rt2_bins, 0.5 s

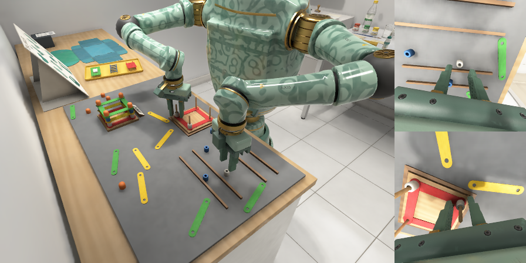R 397 -66 39, 0 0 -100, 46 -89 0, 30. L 482 253 69, 0 -1 -100, 30 96 -1, 33. Base. Camera 858 525 550, -54 -56 -63, -71 70 -2

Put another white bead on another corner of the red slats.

0 128 129 164 128 128 128 178 128 128 128 128 128 128 178 128 128 128
